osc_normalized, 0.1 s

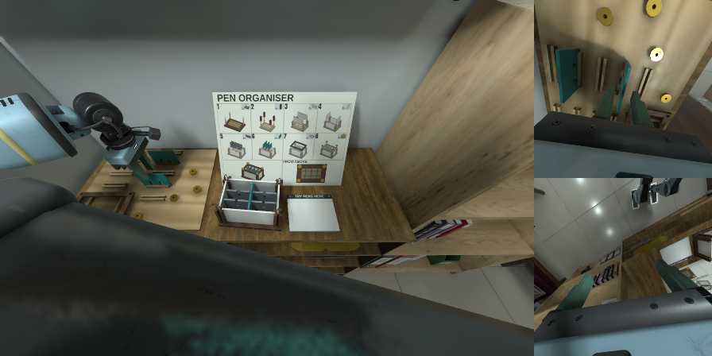R 290 -321 359, 0 0 -100, 0 100 0, 110. L 393 477 92, -1 0 -100, -96 -26 1, 28. Base. Head 15 53. Camera 141 19 542, 58 15 -80, 26 -97 0

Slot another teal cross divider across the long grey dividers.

[0.000, 0.000, 0.000, 0.000, 0.000, 0.000, -1.00, 0.004, -0.001, -0.069, 0.000, 0.000, 0.000, 0.49, 0.000, 0.000, 0.000, 0.000, 0.000]
